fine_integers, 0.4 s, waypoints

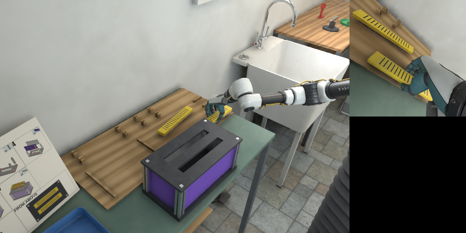R 425 -598 900, 0 0 -100, 52 -85 0, 33, tips 16 22 124, 21 70 126, 4 71 125, -13 70 122, -28 67 110. Base. Camera 972 423 1742, -26 -76 -60, -95 30 4
42481,-59797,89955,30222,8534,8,3341,1580,2211,12420,2121,7046,12558,390,7057,12536,-1265,6970,12167,-2790,6749,10966,0,0,0

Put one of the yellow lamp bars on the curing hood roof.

42510,-59766,92792,30210,8533,3,1854,1622,3718,12062,2104,6142,12354,399,6670,12437,-1247,6774,12141,-2776,6754,10963,8,-5,0
